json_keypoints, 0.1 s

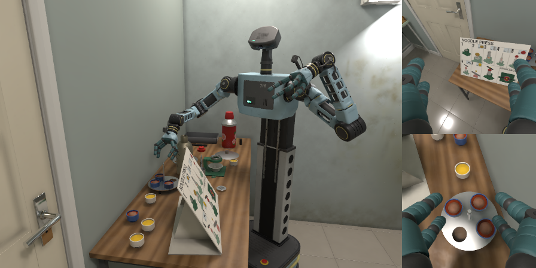R 556 -270 178, 64 27 -72, 40 -92 0, 67, tips 19 -42 131, 19 42 131, -19 42 131, -19 -42 131. L 395 301 547, 81 -31 -50, -44 -89 -16, 112, tips 19 66 131, 19 -66 131, -19 -66 131, -19 66 131. Base. Camera 1340 841 684, -66 -70 -28, -72 69 -1
{"right": {"points": [479.2, -303.1, 264.4, 538.7, -230.2, 178.1, 573.3, -310.5, 178.3], "thumb": [18.6, -42.0, 131.4], "index": [18.6, 41.7, 130.9], "middle": [-18.6, 42.0, 131.2], "ring": [-18.6, -42.1, 130.8]}, "left": {"points": [297.8, 338.1, 607.1, 366.3, 242.6, 536.9, 423.7, 359.3, 557.7], "thumb": [18.6, 66.1, 131.0], "index": [18.6, -66.1, 131.0], "middle": [-18.6, -66.1, 131.0], "ring": [-18.6, 66.2, 131.0]}, "base": [0.0, 0.0, 0.000]}

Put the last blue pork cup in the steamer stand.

{"right": {"points": [478.6, -303.7, 264.6, 538.0, -230.6, 178.2, 572.8, -311.3, 178.5], "thumb": [18.6, -41.9, 131.0], "index": [18.6, 41.7, 130.7], "middle": [-18.6, 42.2, 131.1], "ring": [-18.6, -41.7, 130.8]}, "left": {"points": [297.0, 337.1, 607.6, 365.5, 241.7, 537.3, 422.9, 358.4, 558.2]}, "base": [2.9, 1.9, 0.000]}
